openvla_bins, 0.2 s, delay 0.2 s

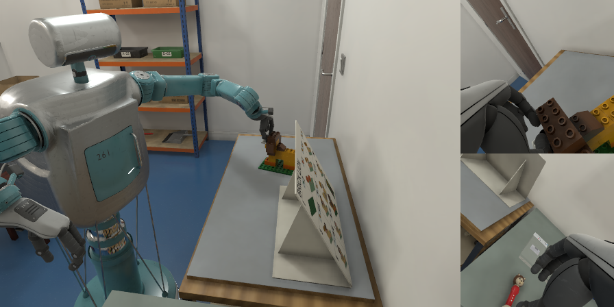R -321 199 582, 4 89 46, 98 5 -17, 43, tips 15 18 124, 21 76 125, 4 76 126. L 155 -65 1235, 19 90 39, -44 44 -79, 6, tips 18 -30 107, 19 -60 108, 6 -43 70. Base. Camera 659, -4 -88 -47

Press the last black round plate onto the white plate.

128 128 128 128 128 128 117 128 128 128 128 128 128 128 128 128 127 128 128 134 122 138 0 128 127 128 128 130 127 128 128 128 128 128 128
